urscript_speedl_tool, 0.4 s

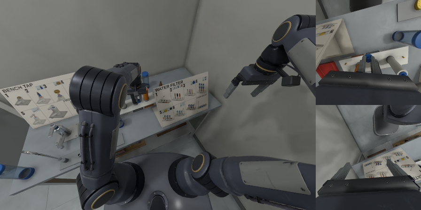R 345 327 296, 0 100 0, -100 0 -7, 110. L -125 533 438, -1 100 -1, -99 -1 -11, 13. Base. Camera 720, 0 80 59, 100 0 0

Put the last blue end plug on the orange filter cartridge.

speedl(in_tool([0.000, 0.000, 0.000, 0.00, 0.00, 0.00]), a=5) # right
rq_move(0) # right
speedl(in_tool([-0.205, -0.073, -0.070, 0.01, 0.00, -0.24]), a=5) # left
rq_move(255) # left
set_base([0.000, 0.000, 0.000])
